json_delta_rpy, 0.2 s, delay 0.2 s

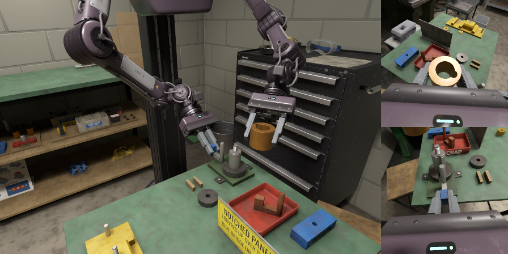R 396 -103 821, 80 -3 -60, -4 -100 0, 14. L 541 -71 913, 35 -76 -55, -91 -41 0, 57. Base. Camera 860 -488 1197, -75 49 -44, 57 82 -4

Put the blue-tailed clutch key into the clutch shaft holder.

{"right": {"grip": 0.00}, "left": {"grip": 0.43}}
